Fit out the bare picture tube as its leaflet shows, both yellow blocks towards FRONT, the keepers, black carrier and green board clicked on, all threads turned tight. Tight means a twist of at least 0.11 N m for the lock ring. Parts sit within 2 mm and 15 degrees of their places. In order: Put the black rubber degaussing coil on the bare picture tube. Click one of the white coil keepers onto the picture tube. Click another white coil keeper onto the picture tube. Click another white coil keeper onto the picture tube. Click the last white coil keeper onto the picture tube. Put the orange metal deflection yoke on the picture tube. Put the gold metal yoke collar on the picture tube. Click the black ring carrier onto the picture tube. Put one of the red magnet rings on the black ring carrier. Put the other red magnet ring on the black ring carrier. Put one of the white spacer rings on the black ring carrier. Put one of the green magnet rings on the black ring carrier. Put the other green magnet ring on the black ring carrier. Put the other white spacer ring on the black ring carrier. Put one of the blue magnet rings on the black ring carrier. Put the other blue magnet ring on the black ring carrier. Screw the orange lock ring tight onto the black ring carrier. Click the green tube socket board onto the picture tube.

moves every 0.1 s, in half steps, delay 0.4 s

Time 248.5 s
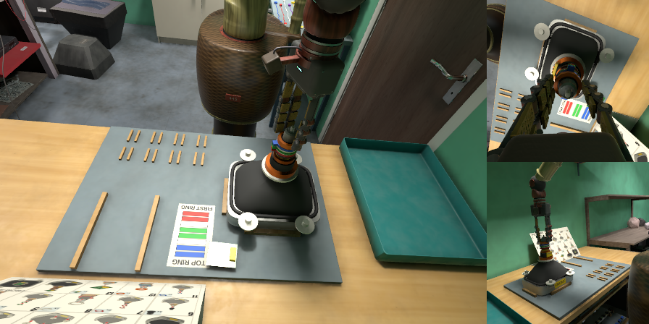C549 R540586354500600500516500401047e525464444

R496498504500604500500
R496498504500606500500
R496498504500606502500
R496498504500604502500
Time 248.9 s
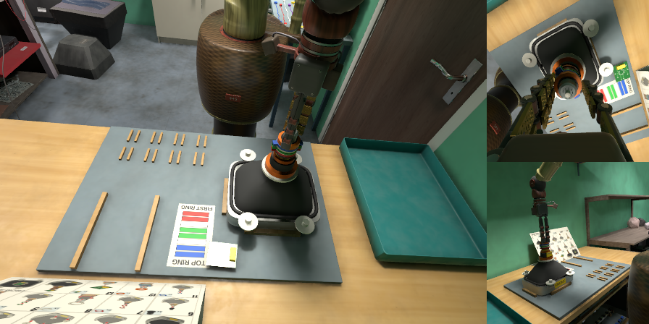C549 R540586354500600500442500419047e525464444

R496498504500604502500
R496498504500606502500
R496498504500606502500
R498498504500606502500
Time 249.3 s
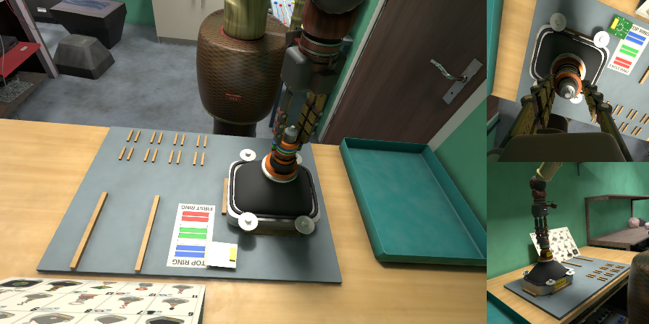C549 R540587354500600500402500482047e525464444

R498498504500604502500
R498498506500602502500
R498498504500588502500
R498498504502570500500
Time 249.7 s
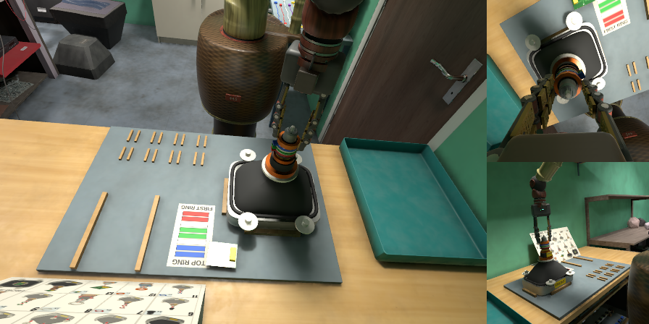C549 R539587354500600500417501556047e525464444

R498496504502550500500
R498496504502538500500
R498496504502528502500
R498496504502520502500
